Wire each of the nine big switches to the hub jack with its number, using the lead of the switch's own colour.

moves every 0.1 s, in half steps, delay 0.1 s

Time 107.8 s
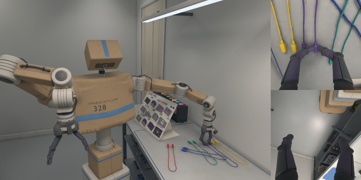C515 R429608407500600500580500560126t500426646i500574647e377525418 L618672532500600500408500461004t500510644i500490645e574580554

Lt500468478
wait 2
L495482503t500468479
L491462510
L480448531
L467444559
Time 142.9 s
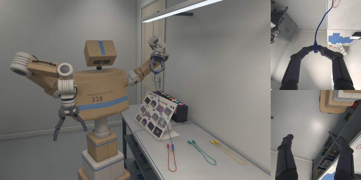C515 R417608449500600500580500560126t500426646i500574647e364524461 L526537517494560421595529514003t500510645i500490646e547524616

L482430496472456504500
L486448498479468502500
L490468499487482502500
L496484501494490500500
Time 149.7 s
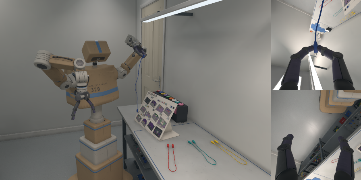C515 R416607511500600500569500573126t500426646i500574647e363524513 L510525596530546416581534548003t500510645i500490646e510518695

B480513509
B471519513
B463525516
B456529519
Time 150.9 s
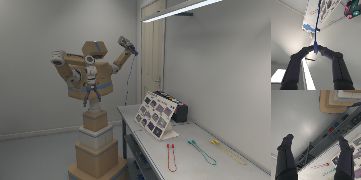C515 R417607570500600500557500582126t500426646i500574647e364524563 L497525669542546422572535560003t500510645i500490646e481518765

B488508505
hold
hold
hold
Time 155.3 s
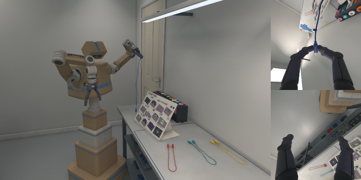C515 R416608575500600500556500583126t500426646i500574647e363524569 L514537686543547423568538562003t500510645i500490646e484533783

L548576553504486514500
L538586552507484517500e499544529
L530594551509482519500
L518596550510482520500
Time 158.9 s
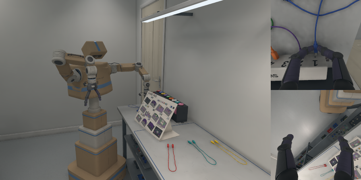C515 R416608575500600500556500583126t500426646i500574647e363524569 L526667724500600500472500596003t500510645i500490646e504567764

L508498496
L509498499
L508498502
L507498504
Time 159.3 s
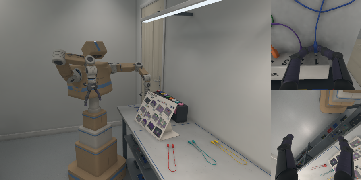C515 R416608575500600500556500583126t500426646i500574647e363524569 L528667724500600500472500596003t500510645i500490646e505567762

L507498504
L508496502
L510496503
L513498506
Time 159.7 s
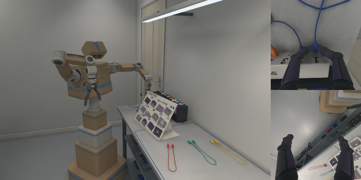C515 R416608575500600500556500583126t500426646i500574647e363524569 L530667724500600500472500596003t500510645i500490646e505567762

L513498506i500550452
L515498505
L517498505
L519498506
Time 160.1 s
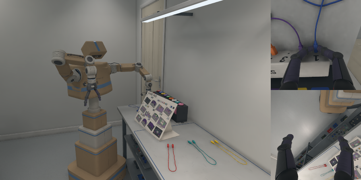C515 R416608574500600500556500583126t500426646i500574647e363524569 L532667725499600500472500596003t500510645i500490645e505567761

L518498508
L521496507t500464473i500550456
L523496507
hold
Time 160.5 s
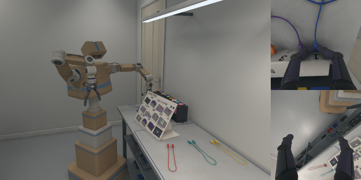C515 R415608574500600500556500583126t500426646i500574647e363524569 L532668725498600500472499596004t500510645i500490646e505567760

L501498503499500497500
hold
hold
L503498503501498498500
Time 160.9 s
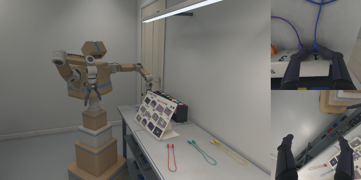C515 R416608575500600500556500583126t500426646i500574647e363524569 L532668725499600500473500596003t500510644i500490646e505567761

hold
hold
L502496501501500498500t500480489i500531482
L500494500t500499500i500501500
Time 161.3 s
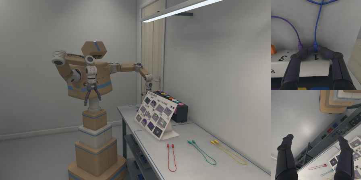C515 R416608575500600500556500583126t500426646i500574647e363524569 L532668725499600500472500596004t500510644i500489646e505567761

L500482500t500502500i500498500
L497468501498504499500t500503500i500496500
L488456498497518501500
L480452496499532504500t500503500i500497500
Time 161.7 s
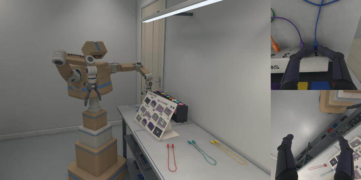C515 R416608575500600500556500583126t500426646i500574647e363524569 L532663725499600499475501597009t500513645i500487646e505566762

L473450493498550506500t500503501i500497501
L463448490497568510500t500503501
L457452489497580510500e497466495
L455460484499582508500i500499500
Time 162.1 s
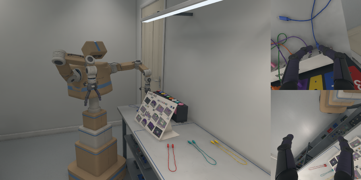C515 R416608575500600500556500583126t500426646i500574647e363524569 L525653723494600498518503598016t500516646i500484647e503560765

L453468477501586504500t500501500
L455478469500586500500
L458488461499586497500
L459496456497586497500e506484456
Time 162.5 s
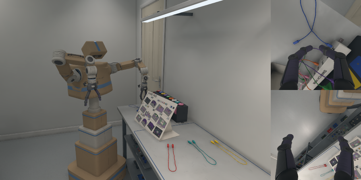C515 R416608575500600500556500583126t500426646i500574647e363524569 L516647717493600503574503567018t500517646i500483647e504554761

L463506452494582494500e505488458
L461516452492580493500
L463526459493566496500
L469532467492552498500e509532478
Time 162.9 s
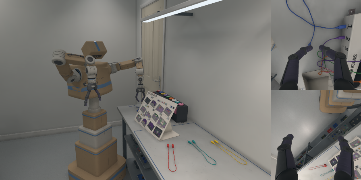C515 R416608575500600500556500583126t500426646i500574647e363524569 L508650707499600502599501511018t500517646i500483647e505552753

L478528478494532500500e507534490
L487520489498514499500
L493510496498504499500
hold
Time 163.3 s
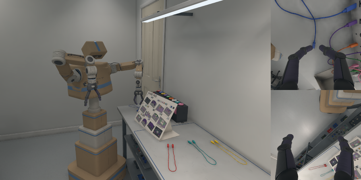C515 R416608575500600500556500583126t500426646i500574647e363524569 L504656702500600499600500490018t500517646i500483647e506557749

hold
hold
L497496501
L497498501
L495508496500506500500
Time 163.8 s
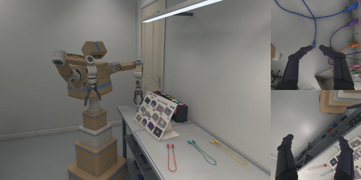C515 R416608575500600500556500583126t500426646i500574647e363524569 L504656702500600498600500491018t500517646i500483647e506558749

L493520489502514501500
L490528484503518499500
L487534481501522498500
L488540484501520498500
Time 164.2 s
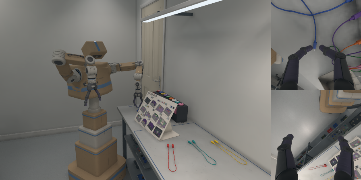C515 R416608575500600500556500583126t500426646i500574647e363524569 L503661699500600500598500480018t500517646i500483647e507560745

L491540489500514500500
L494534494500508500500
L496526499
L499516502e501524498
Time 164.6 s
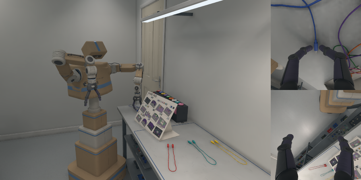C515 R416608575500600500556500583126t500426646i500574647e363524569 L501670697500600500596500471018t500517646i500483647e507566739

L499506502e500522506
L499502502e500510500
Lt500496500i500504500e500504500
hold
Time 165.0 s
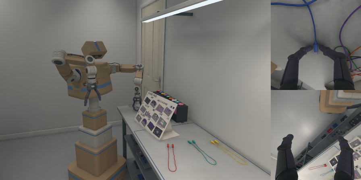C515 R416608575500600500556500583126t500426646i500574647e363524569 L501671697500600500596500471018t500517646i500483646e507569740

Lt500496500
Lt500496500i500504500
Lt500496500i500504500
Lt500494498i500509497
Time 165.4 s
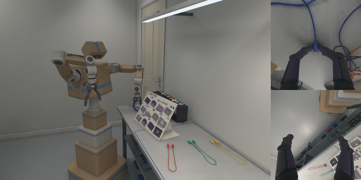C515 R416608575500600500556500583126t500426646i500574647e363525569 L501671697500600500596500471009t500513646i500487646e507569740

Lt500480489i500531482
Lt500468478i500545465
hold
hold
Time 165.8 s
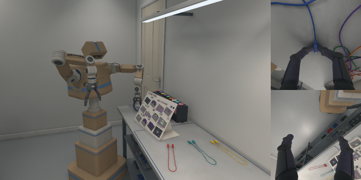C515 R416608575500600500556500583126t500426646i500574647e363525569 L501672697500600500596500471004t500510644i500489645e507569740

L497482503t500468479i500546464
L497460503500498500500t500468478i500546462
L499432502502486501500
L499410504503470503500
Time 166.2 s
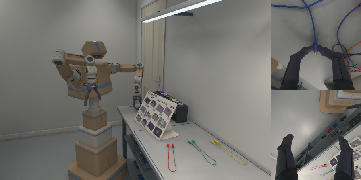C515 R416608575500600500556500583126t500426646i500574647e363525569 L501666697500600500596500473004t500509644i500489645e507567741

L503406509503446503500
L509410518503426503500e492448525
L518426531503414503500e489444534
L528442543501408503500e489462549
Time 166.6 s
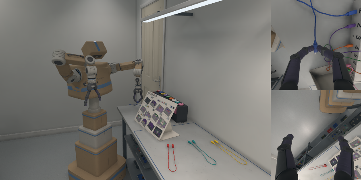C515 R416608575500600500556500583126t500426646i500574647e363524569 L503647700498600501599502517004t500509644i500489645e506556746

L534470553501406504500e491492556
L539490556499406502500
L543502558500406500500
L546508554500408500500
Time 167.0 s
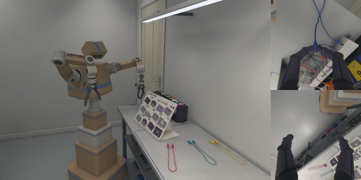C515 R416608575500600500556500583126t500426646i500574647e363524569 L511641711496600499563504578004t500509644i500489645e504552759

L551512552503410499500
L558514550503412497500
L572518546503416497500e501512504
L583518543505428497500e507508483
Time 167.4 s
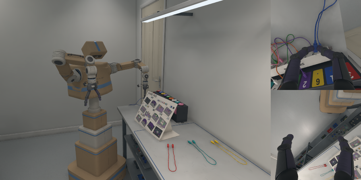C515 R416608575500600500556500583126t500426646i500574647e363524569 L524645722498600497499503600004t500509644i500489645e502557768

L587514538505458497500e511508472
L583508530503484497500e513506458
L561504519
L537498510501502496500
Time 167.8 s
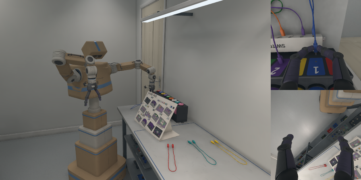C515 R416608575500600500556500583126t500426646i500574647e363524569 L543648731498600499471500596004t500509644i500489645e504559762

L515496505
hold
hold
hold
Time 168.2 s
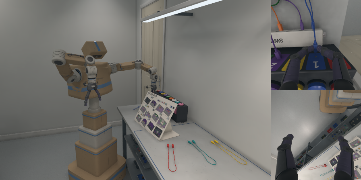C515 R416607575500600500556500583126t500426646i500574647e363524569 L546648731499600500472500596004t500509644i500489645e505559761

hold
L496498499
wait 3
L499498502
L503498503
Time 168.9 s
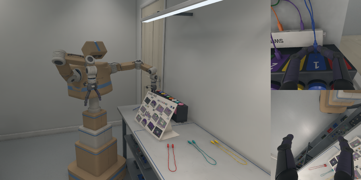C515 R416608575500600500556500583126t500426646i500574647e363524569 L546649731500600500472500596004t500509644i500489645e505559761

L508498502
L508496502
L507496504
L507496504
